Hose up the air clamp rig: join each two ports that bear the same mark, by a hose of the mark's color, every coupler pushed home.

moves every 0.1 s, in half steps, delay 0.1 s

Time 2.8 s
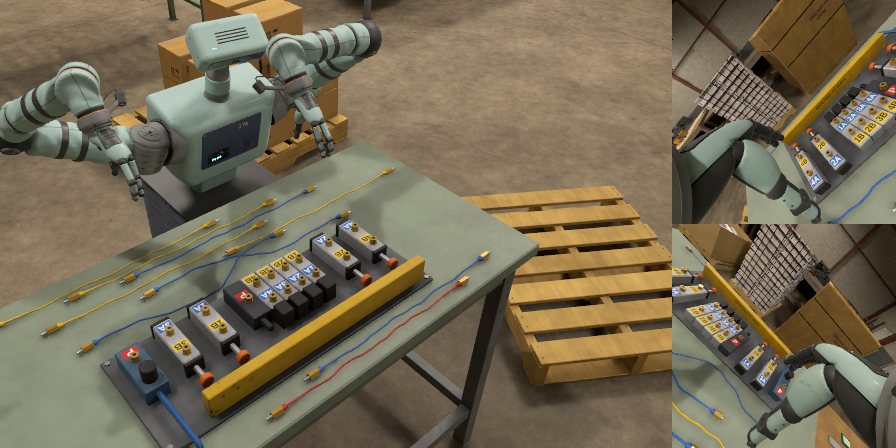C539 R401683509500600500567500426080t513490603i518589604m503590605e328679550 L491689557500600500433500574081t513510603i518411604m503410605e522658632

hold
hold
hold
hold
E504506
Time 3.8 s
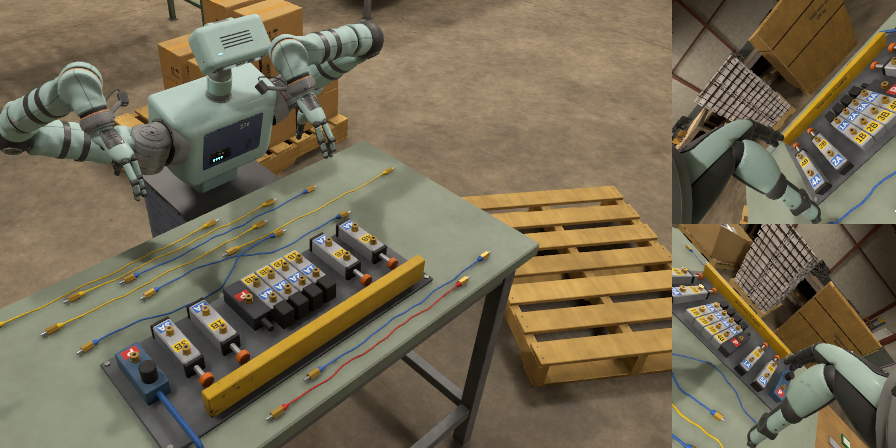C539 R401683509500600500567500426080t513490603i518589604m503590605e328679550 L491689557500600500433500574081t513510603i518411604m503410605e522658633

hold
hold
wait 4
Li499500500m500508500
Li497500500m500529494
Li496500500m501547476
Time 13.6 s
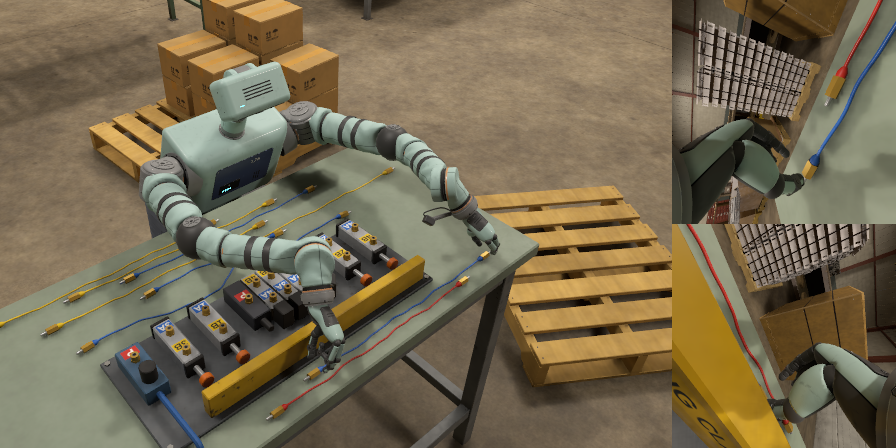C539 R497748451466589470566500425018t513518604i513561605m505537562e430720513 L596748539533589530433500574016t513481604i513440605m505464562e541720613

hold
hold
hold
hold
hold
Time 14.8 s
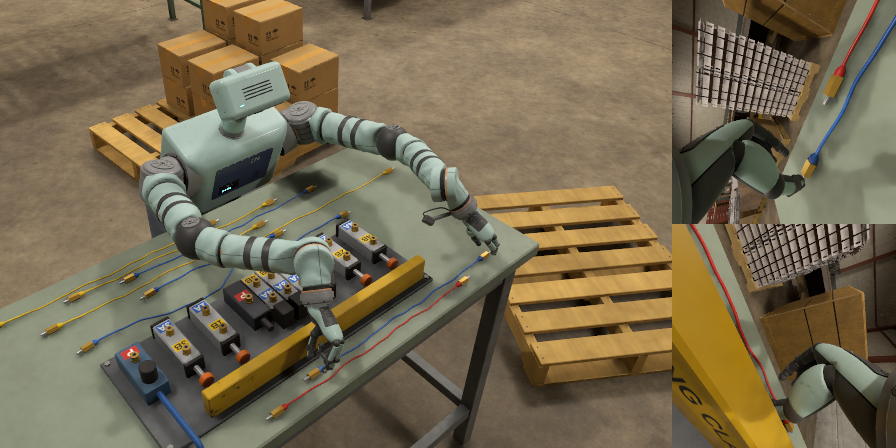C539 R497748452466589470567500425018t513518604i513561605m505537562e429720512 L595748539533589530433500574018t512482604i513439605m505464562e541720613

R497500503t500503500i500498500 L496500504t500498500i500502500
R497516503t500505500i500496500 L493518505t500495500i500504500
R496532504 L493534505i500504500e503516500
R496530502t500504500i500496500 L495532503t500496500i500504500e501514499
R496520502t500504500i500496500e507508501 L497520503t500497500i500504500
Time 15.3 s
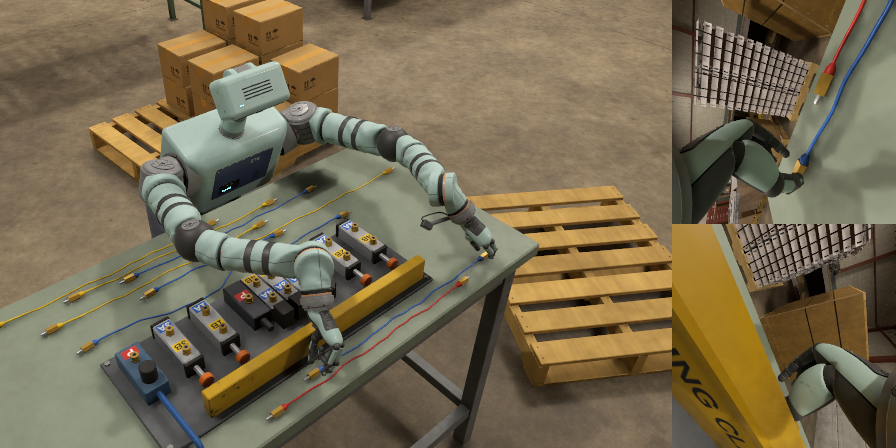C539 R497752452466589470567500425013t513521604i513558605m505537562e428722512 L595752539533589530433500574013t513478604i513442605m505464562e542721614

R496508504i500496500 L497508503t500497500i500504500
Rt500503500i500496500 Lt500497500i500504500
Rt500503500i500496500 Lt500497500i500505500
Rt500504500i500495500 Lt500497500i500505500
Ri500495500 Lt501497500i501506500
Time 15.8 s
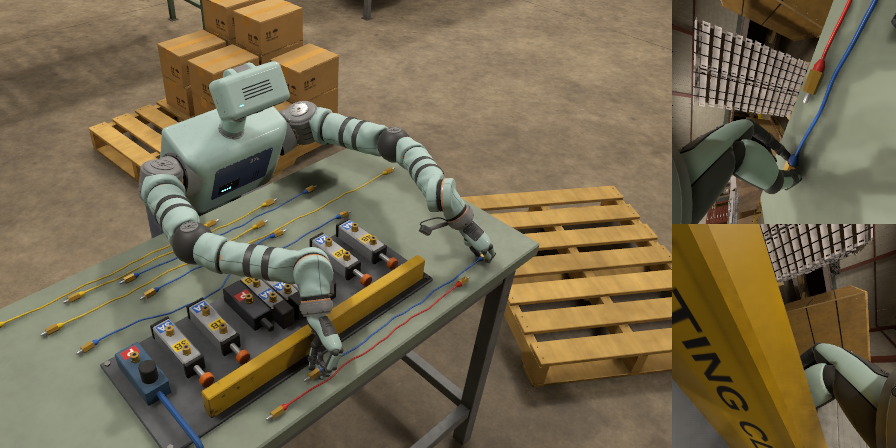C539 R497755452466589470567500425007t513526604i513554605m505537562e427723511 L595755539533589530433500574007t512474604i512445606m505464562e543722614

Rt500501499i500497499 Lt500496500i501507499
R497500503t501507498i502491497m500500499 Lt500501500i500504499
Rt501513495i502486494m500500497 Lt501495498i502509497m500500499
R497494503t502516495i503485494 L499498504500500500500t501488496i502515495m500500497
R499470504497500497500m500500497 L496472504497500497500t502484494i503517493
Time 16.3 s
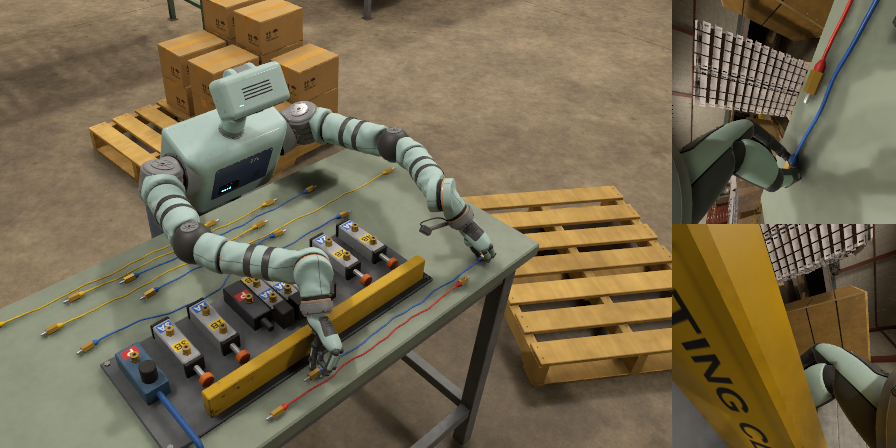C539 R497755451466589470567500425004t513527604i513551605m505537561e428723511 L595755539534589530433500574005t513473604i513448606m505464562e543722614

R499438507494500495500t502513496i502489497m500500497 L492440503494500495500i503516494m500500497
R495408520488500489500t500508498i500494499 L479408508488500489500t501489497i502509497m500500497
R486394536484500485500t500506498i500495499m500500497 L464394516484500485500t501493498i501505499
R467412564e451462489 L441412541t500492498m500500497e517462547
R447440587500500500500t500508498i501492498m500500498e441464488 L421440564501500501500t501490497i501508497e517462559
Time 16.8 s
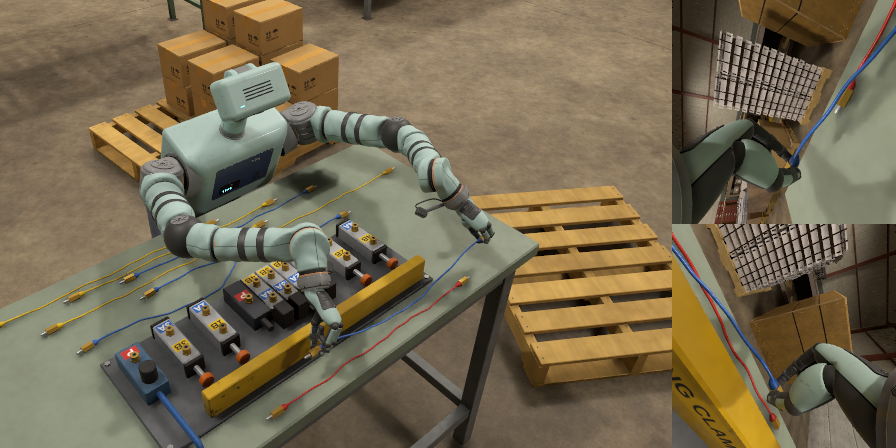C539 R497738455473589462566489426003t513528604i513551605m505537557e422716510 L591738540541589522434512574003t513473604i514450605m505463558e545715620

R436456598507502507500t501510497i502491497m500500498e443470492 L412456574507500507500t501489496i501510496m500500497
R433464599510502509500t501511496i502489496m500500498e450464499 L411464576510500509500t501487496i501512496
R437468591510500509500t501513496i502488495m500500498 L415470571510498509500t501486495i502513495m500500498
R444472584510500509500t501514495i502487495 L423472565510498509500t501485495i502515495m500499498
R454478569509502508500t501515495i502487495 L438478554509500508500
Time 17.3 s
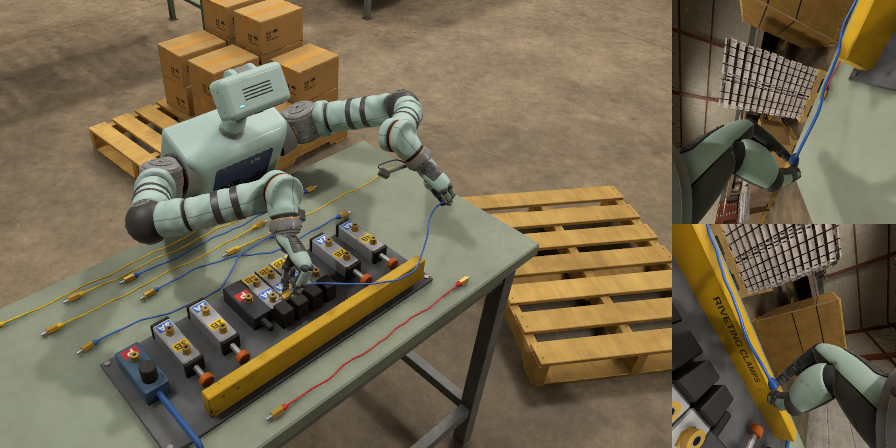C539 R480725480470589465567493426003t513528604i514550605m505537554e405705508 L568726559538589526433507574002t513472604i513450605m505463554e548704637

R466482550507502507500 L454482539507500507500
R483490528 L476490521
R495496509
Rt501510497i501491497m500501499 L497498500t501489497i502509497
R499498501501500501500t501506498i500496498 Lt500493498i501505498
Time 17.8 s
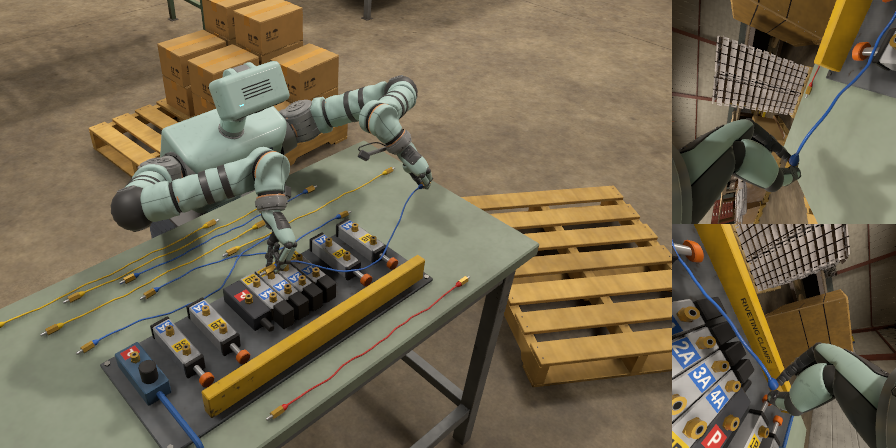C539 R473722491466589469567499425003t513528604i514550605m505537553e400699510 L558722568535589530433501575003t513472604i513450605m505462553e547699642

hold
Rm500500501
Ri500494499 Lm500500501
hold
R500496500 L500498500
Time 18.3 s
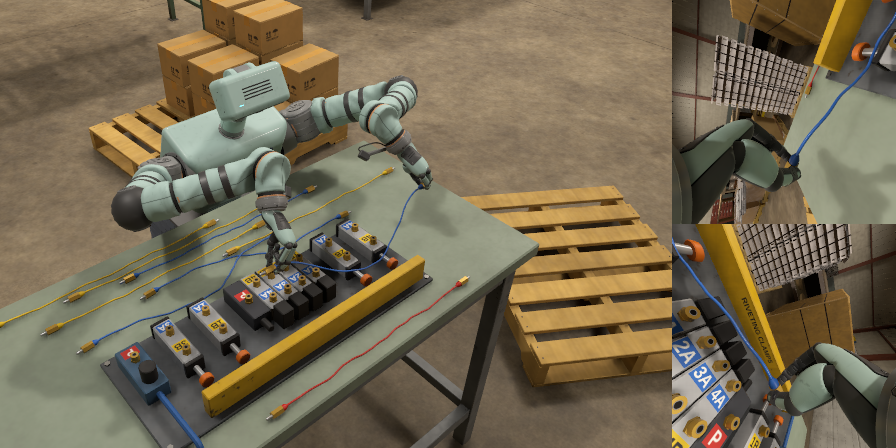C539 R473722491466589470567500425004t513528604i513551605m505538553e400699510 L558722568534589530433500575004t513472604i513449605m505462553e547699642

hold
hold
Rt500506499i501493498
hold
R497494503 L497492503
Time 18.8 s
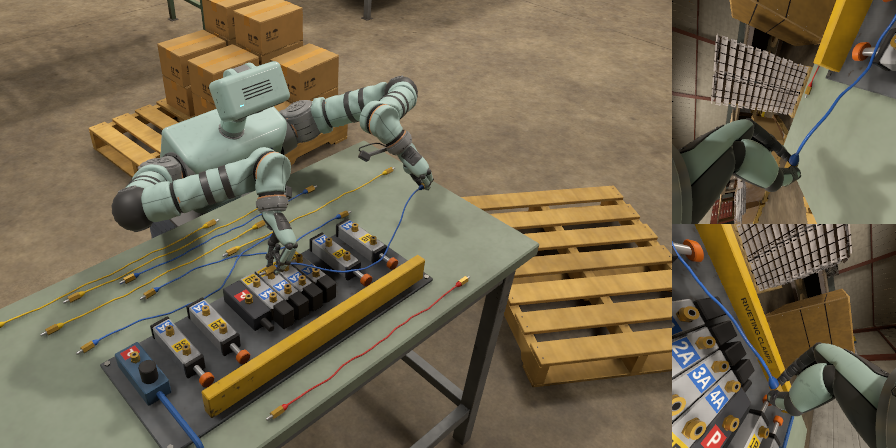C539 R473722491466589470567500425004t514528604i513551605m505538553e400699510 L558723567534589530433500575003t513472604i513449605m505462553e547699642

R497486503e503492503 L497484503e496490496
R496474504499500499500e500476508 L496474504e492476500
R496464507e498464511 L495464506e489466501
R496458507e499460513 L495458506497500500500e487460502
R496452504e501456514 L496454502e486456501
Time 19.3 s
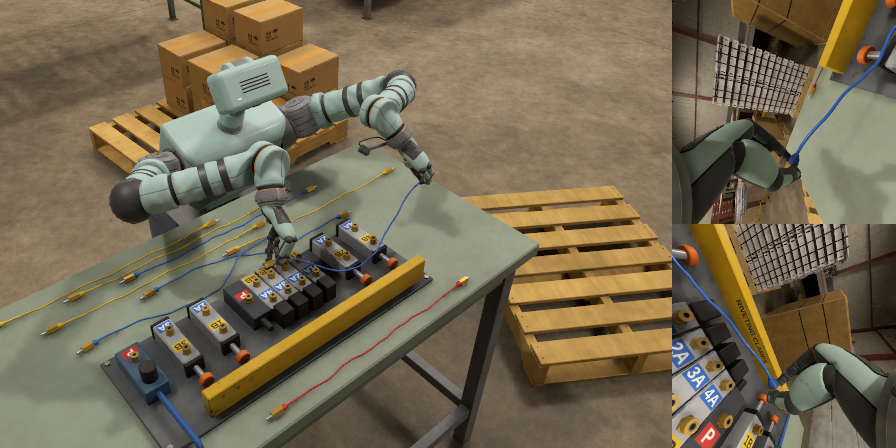C539 R473717492466589470567500425004t513528604i513551605m505538553e399693512 L558717568534589530433500574003t513472604i513449605m505462553e545693643

R499450501e502454515 L499450501500500500500e484454497
R500448500499500499500e502454515 L499448501e483454498
R499458501e502464513 L499460501e487464496
R499470501e503472508 L499468501e491472498
R499466501e502468510 L499464501499500499500e490466499
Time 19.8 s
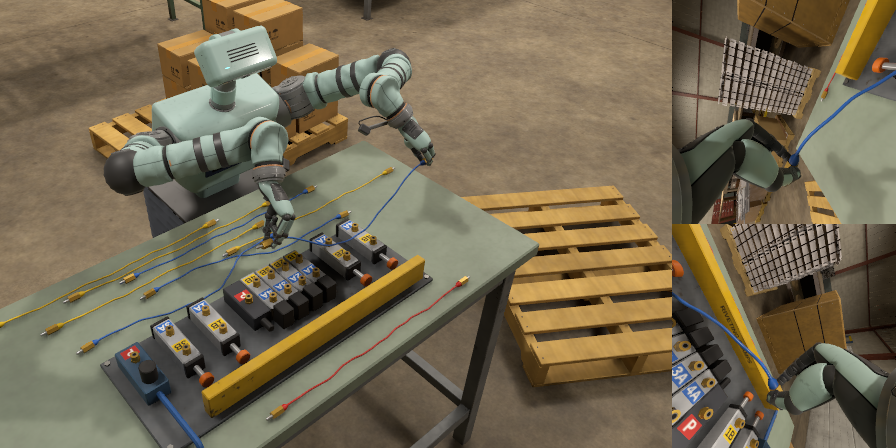C539 R472704492467589469566499425004t513528604i513551605m505538553e398680517 L557704568534589530433501574003t513472604i513449605m505462553e541680644

R497462503e502462513 L496462502e489462498
R497460503e503464511 L497460503e489464498
R499456501t499507498i501493498e505462512 L499456501e487462496
R499460501e505462512 L499460501e487464496
R499466501e505470510 L499466501e490470496
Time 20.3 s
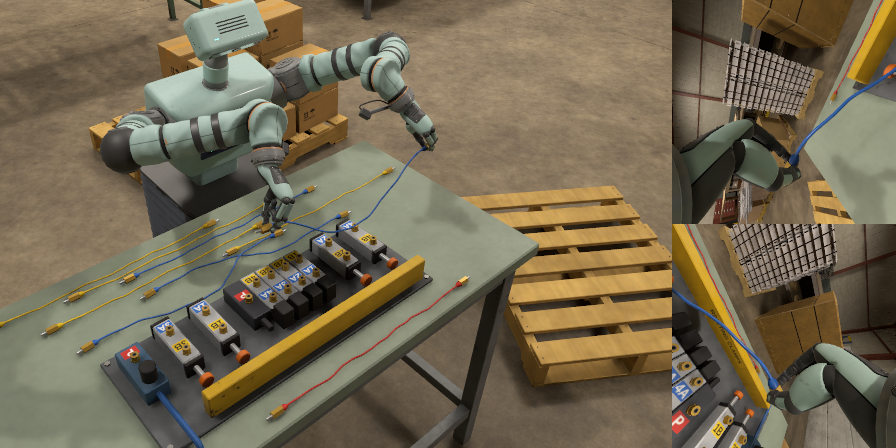C539 R472694492467589469566499425004t513528604i513551605m505538553e398669520 L557694568534589529433502574003t513472604i513449605m505462553e538669645

R499464501e505470510 L499466501e490470496
R499464501e505470510 L499466501e490470496
R497468503e506472508 L497468503e491472495
R499462504e505468510 L497460503e488468495
R499462501e506468511 L499462501e490468493
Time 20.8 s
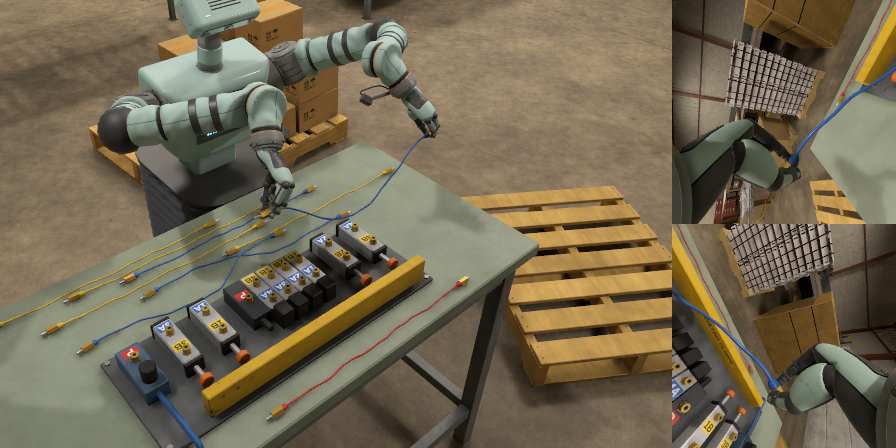C539 R472685492467589469566499425004t512528604i513551605m505538553e398659523 L558685568534589529433501574003t513472604i513449605m505462553e535659646

R499466501e506472508 L499466501e490472493
R500468503e506472508 L499466501e491472495
R499468501e506472508 L499466501500500500500e491472495
R499464501e506470508 L499464501e490470493
R499464501e506470508 L499466501e491472495
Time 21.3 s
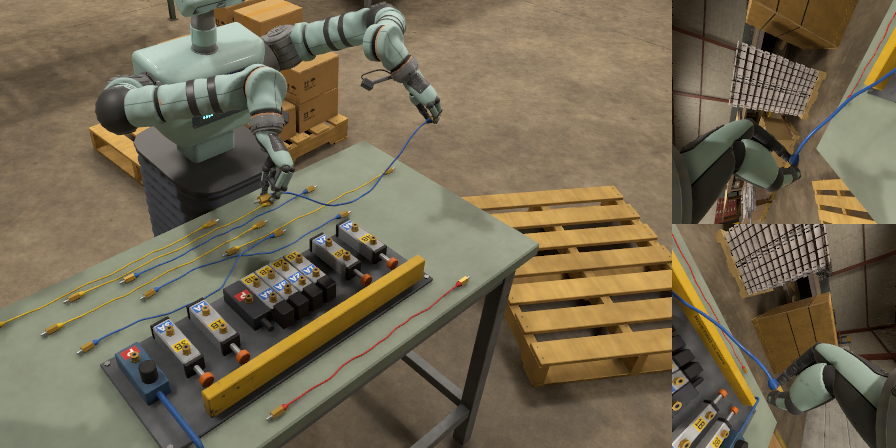C539 R473676492467589469566499425004t512528604i513551605m505538553e398650526 L558676568534589529433501574003t513472604i513449605m505462553e532650646

R499460501e508468509 L499462501e490468493
R499462501500500500500e508470509 L499462501e490470493
R499472501e507476507 L499470501e493476493
R499468501e507476507 L499468501500500500500e493474493
R499466501e506474505 L499468501e493474493
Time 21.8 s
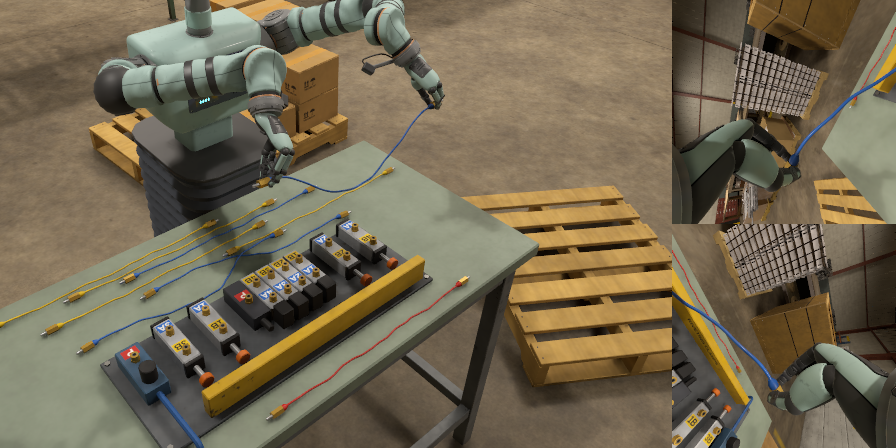C539 R473667492466589469566499425004t512528604i513551605m505538553e399641528 L558667568534589530433501574003t513472604i513449605m505462553e530641645

R499466501e507472507 L497466503e495474493
R499462501e507468507 L499460501500500500500e493470493
R497462503501500501500e507470507 L499462501e491470492
R497470503e507476504 L499472501e495474493
R499480501e506482503 L499480501e497482495
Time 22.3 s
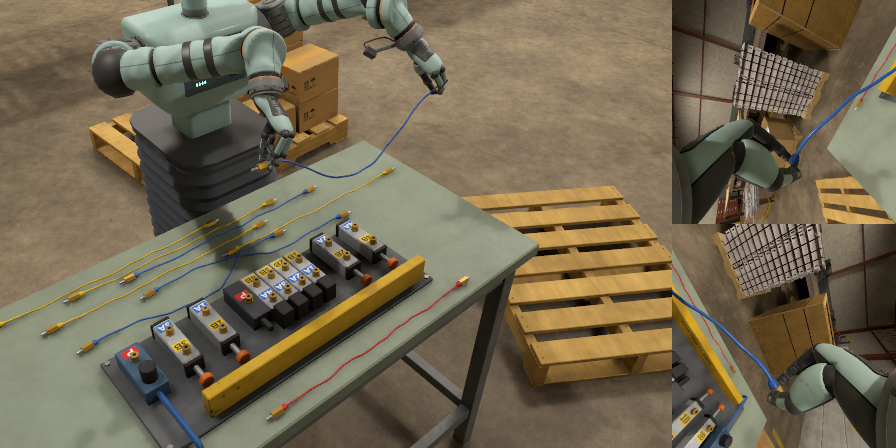C539 R473657491466589470566500425004t512528604i513551605m505538553e399632530 L558657567534589530433501574003t513472604i513449605m505462553e528633645

R500488500e504492501 L499488501e500496492
Re506504500 L499496501e500504494
hold
L497494503500500500500
R497494503
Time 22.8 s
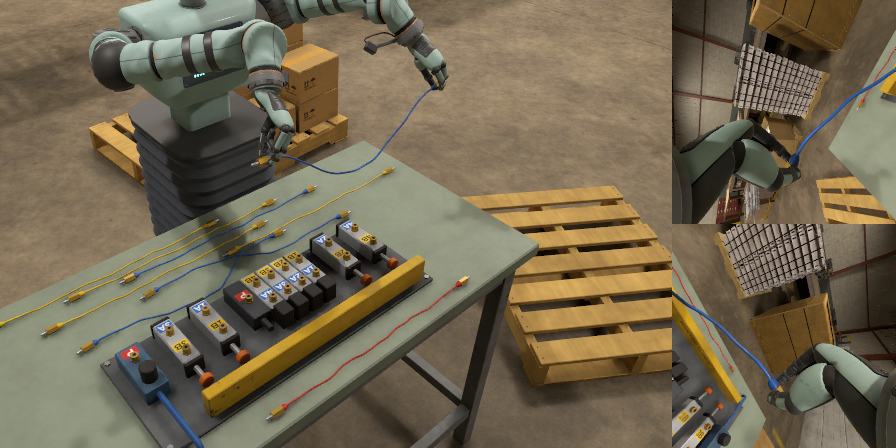C539 R473655491466589470566500425004t512528604i513551605m505538553e400630530 L558656567534589530433501574003t513472604i513449605m505462553e528630645

hold
B499497500
B496487500
B491473499
B487464499
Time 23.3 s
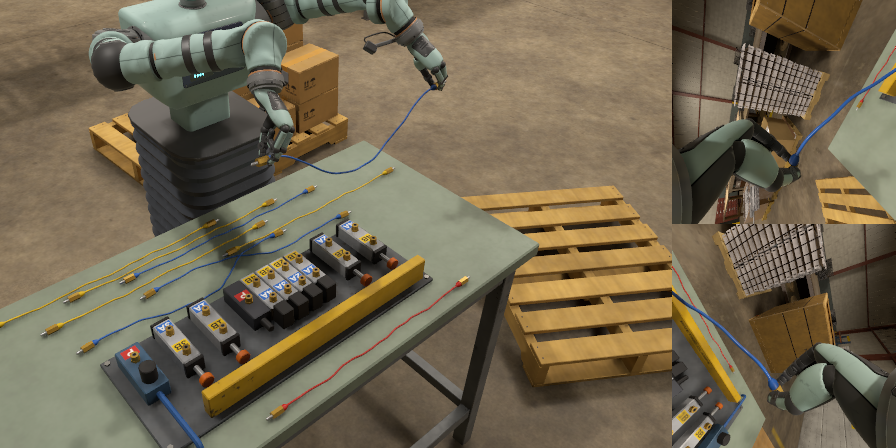C539 R473655491465589470566501425004t512528604i513551605m505538553e397630529 L558656567533589530433500574003t513472604i513449605m505462553e525630644

Rt501507498 B487464499
B491473499
hold
hold
L539512519499500504500
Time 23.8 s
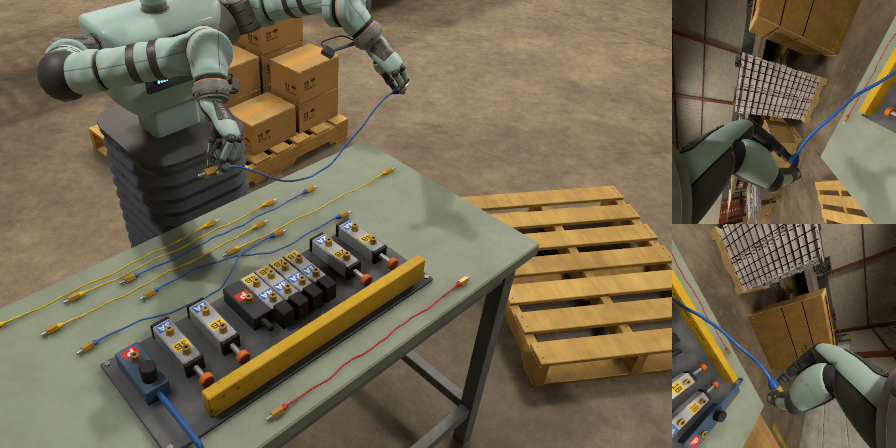C539 R451655481467590471566500425004t513528604i513551605m505538553e383630523 L536653557535588530433501575003t513472604i513449605m505462553e511630637

hold
hold
L470484492
hold
hold
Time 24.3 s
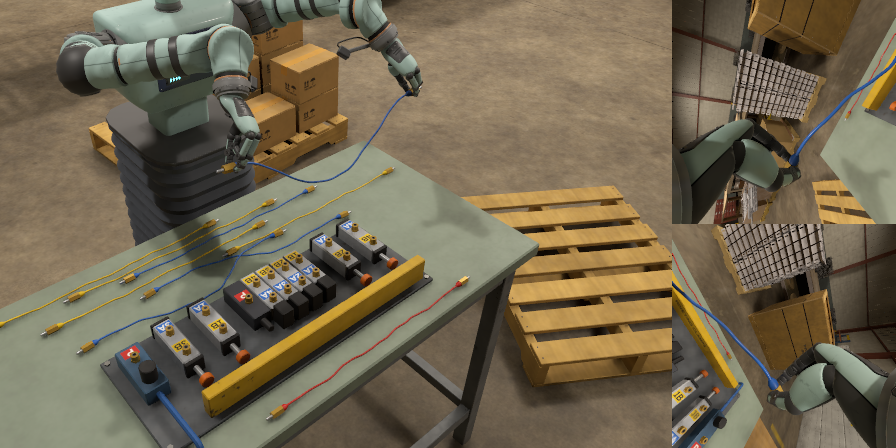C539 R457655484465589470566500425004t513528604i513551605m505538553e383630523 L543656560533589530433500574003t513472604i513449605m505462553e511630637

hold
hold
hold
hold
hold
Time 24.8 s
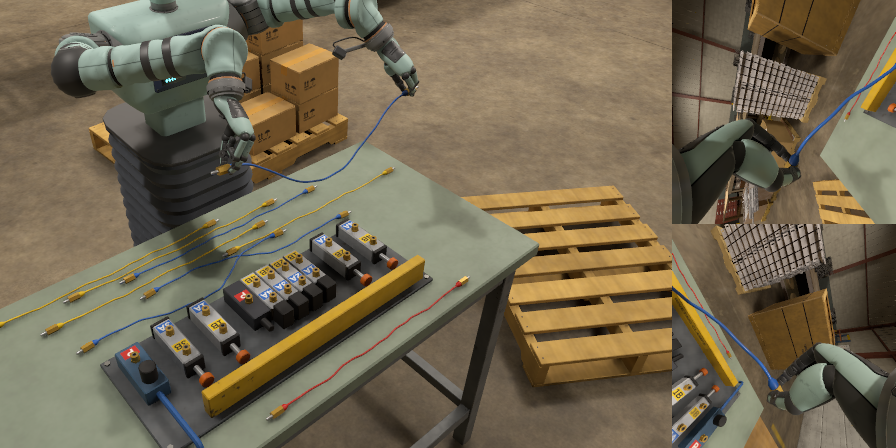C539 R457655484465589470566500425004t513528604i513551605m505538553e383630523 L542656560533589530433500574003t513472604i513449605m505462553e511630637

hold
hold
hold
hold
hold
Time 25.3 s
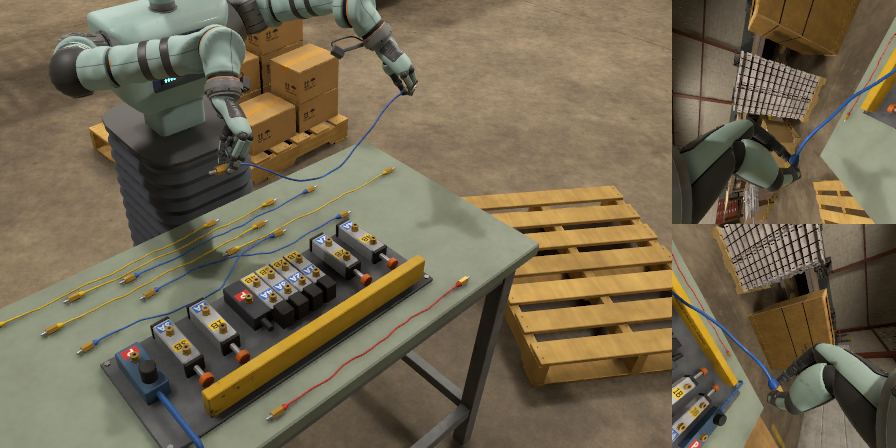C539 R456655484466589470566500425004t513528604i513551605m505538553e383630523 L541655559534589530433500575003t513472604i513449605m505462553e511630637

Le502518494
Le506540487
Le506552478
L496496502t501492497e503560473
Re504502501 Le497562470
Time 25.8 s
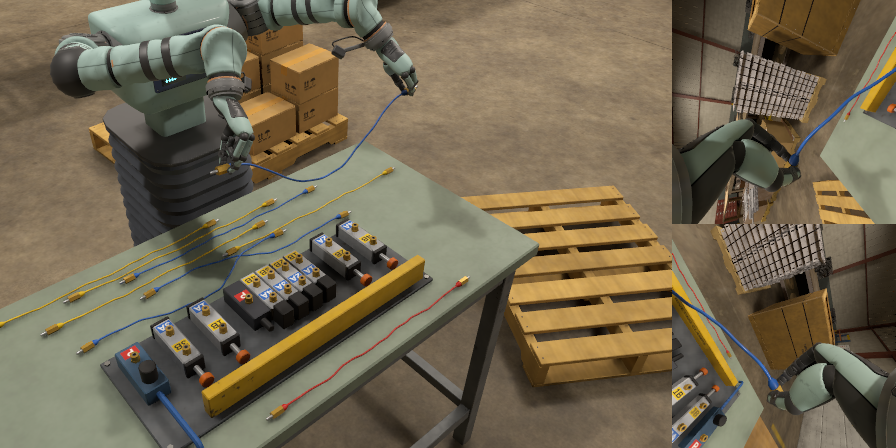C539 R456655484466589470566500425004t513528604i513551605m505538553e383630523 L541655560534589530433500575003t513472604i513449605m505462553e512637635

Lt501490497i501508498e493564469
Lt501489497i501510497m500500499e487556464
Lt501488496i502512496e481556461
Lt501487495i502514495e475554459
Lt502485494i503516494e477540469
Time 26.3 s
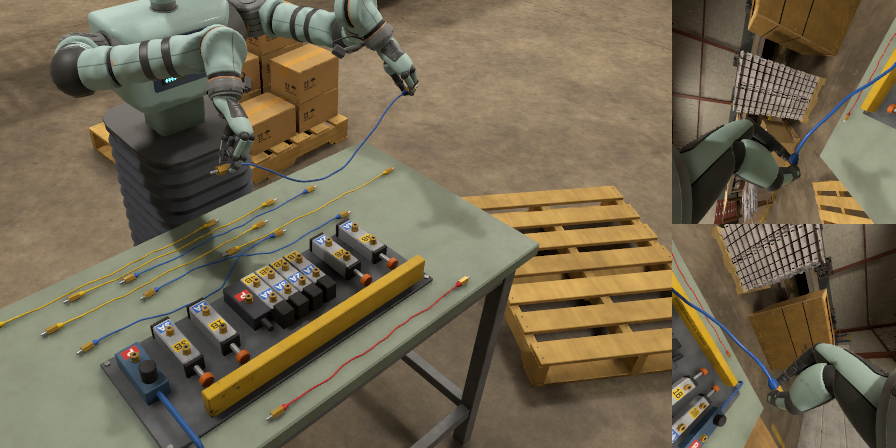C539 R456655484466589470566500425004t513528604i513551605m505538553e383630523 L541655560533590530433500575002t513471604i513449605m505462553e510654627

hold
Lt501487495i502514495
Lt500493497i501509497
Lt500495498i501507498
hold
